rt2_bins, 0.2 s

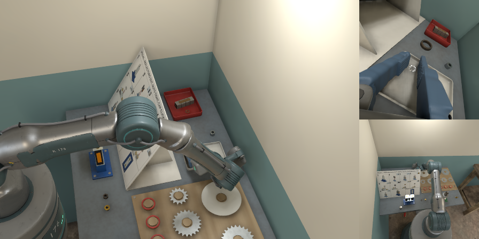R 560 360 24, -47 74 -48, 79 59 14, 22. Base. Camera 582 -548 1145, -6 68 -73, 99 13 4

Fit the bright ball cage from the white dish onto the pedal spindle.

0 128 128 126 128 128 128 192 128 128 128
